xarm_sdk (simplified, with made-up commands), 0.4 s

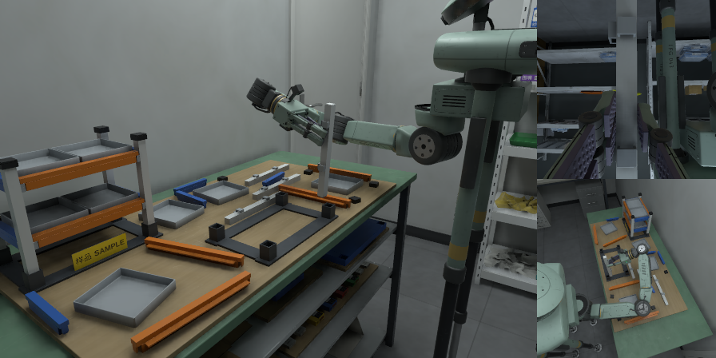R 456 251 246, -91 9 -41, -10 -100 1, 19. Base. Camera -46 1160 461, 57 -76 -31, -80 -60 -1
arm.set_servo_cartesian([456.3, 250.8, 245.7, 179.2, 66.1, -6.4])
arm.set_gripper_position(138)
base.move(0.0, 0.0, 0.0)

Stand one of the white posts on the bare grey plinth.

arm.set_servo_cartesian([440.1, 256.9, 240.3, 179.8, 70.0, -0.5])
arm.set_gripper_position(67)
base.move(-0.1, 0.0, 0.0)
